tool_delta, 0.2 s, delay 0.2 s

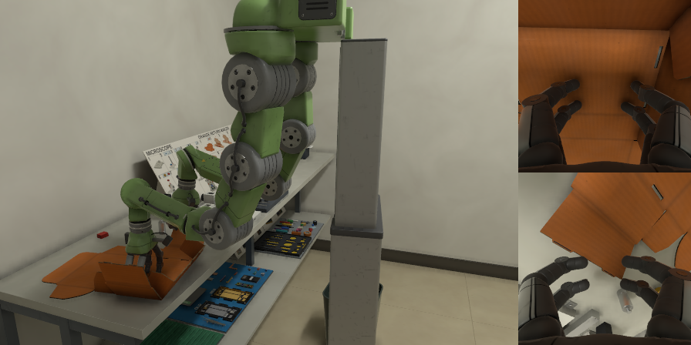R -278 545 1336, -14 99 -3, -89 -14 -44, 43, tips 19 -29 130, 18 30 131, -18 30 131, -18 -30 131. L -337 580 1055, -1 100 2, -24 1 -97, 73, tips 19 45 145, 18 -44 145, -18 -44 145, -18 34 144. Base. Camera 596, 0 25 97, 100 2 0

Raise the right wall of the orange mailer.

R527533456500500501497t500503499i500500500m500500500r500500500 L507504522499501500484t500490500i500512501m500502500r500506502 B500500500
